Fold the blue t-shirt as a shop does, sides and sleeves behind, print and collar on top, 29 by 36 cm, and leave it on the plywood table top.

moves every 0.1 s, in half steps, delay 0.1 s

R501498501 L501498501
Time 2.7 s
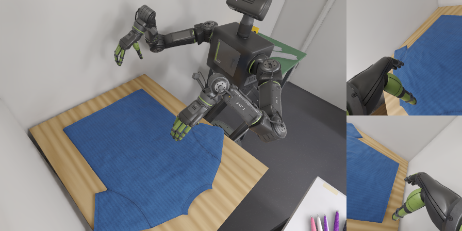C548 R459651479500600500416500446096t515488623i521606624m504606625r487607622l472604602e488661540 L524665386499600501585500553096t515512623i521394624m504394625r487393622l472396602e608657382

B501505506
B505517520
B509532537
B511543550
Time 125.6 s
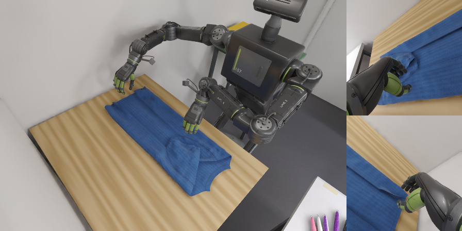C548 R454682460493599491438489423035t515521624i521572625m504572625r488572621l472574609e508646550 L534698417505599509554490583036t515478625i521428625m504427625r488427621l473425609e593647373

R503476500e501476499 L503476500e498476504
hold
hold
hold
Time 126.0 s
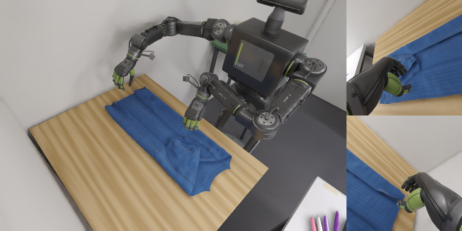C548 R454677460493599491438489423035t515521624i521572625m504572625r488572621l472574609e508640550 L534692417505599509554490583036t515478625i521428625m504427625r488427621l473425609e593642373

L503496500
hold
B498500505
B493500519
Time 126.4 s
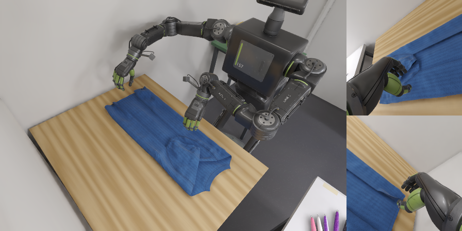C548 R454677460493599491438489423035t515521624i521572625m504572625r488572621l472574609e508640550 L534692417505599509554490583036t515478625i521428625m504427625r488427621l473425609e593642373

B487499537
B482498550
B481498553
B484499545
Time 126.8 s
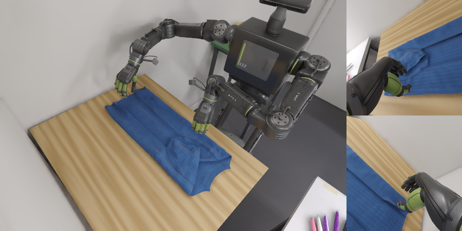C548 R461677445495599490447489416035t515521624i521572625m504572625r488572621l472574609e505640543 L545692412504599510544490589036t515478625i521428625m504427625r488427621l473425609e606642375

B490499528
hold
hold
hold
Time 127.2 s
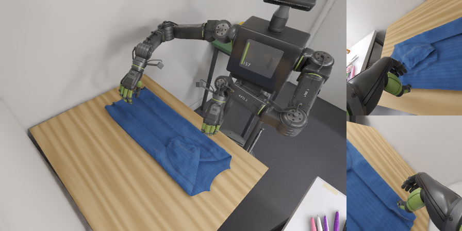C548 R466677438495599490453489412035t515521624i521572625m504572625r488572621l472574609e502640535 L552692410503599510538490592036t515478625i521428625m504427625r488427621l473425609e618642378

hold
hold
hold
hold
